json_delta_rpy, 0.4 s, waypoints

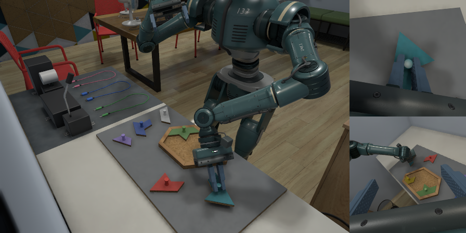R 355 -79 409, 44 80 -41, 81 -55 -20, 110. L 541 355 52, 27 57 -78, 90 -43 0, 13. Base. Camera 953 653 653, -52 -63 -57, -76 65 -2

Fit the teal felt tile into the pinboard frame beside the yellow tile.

{"right": {"position": {"x": -0.1, "y": -0.1, "z": 0.1}}, "left": {"position": {"x": -6.7, "y": -15.1, "z": 37.4}, "rotation": {"roll": -0.1, "pitch": 0.0, "yaw": -10.9}, "grip": 0.00}, "base": {"forward": -0.1, "left": 0.0, "turn_left": 0.0}}
